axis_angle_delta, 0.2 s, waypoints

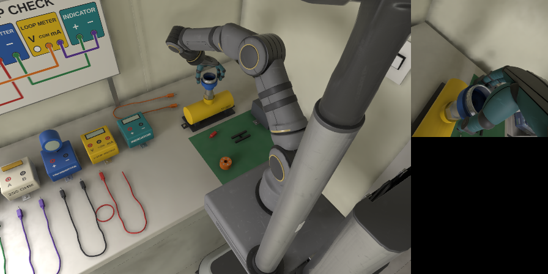R 542 -60 188, 0 1 -100, -19 -98 -1, 67, tips 13 0 104, 18 79 106, 3 80 105. Base. Camera -177 400 882, 54 -34 -77, -52 -85 0

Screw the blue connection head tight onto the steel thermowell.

position: -0.2 0.2 0.1; rotation: -0.01 0.00 1.00 38.3; gripper: 6.7; thumb: 0.0 -0.1 0.0; index: 0.0 0.0 -0.1; middle: 0.1 0.0 0.0
base: 0.0 0.0 0.0
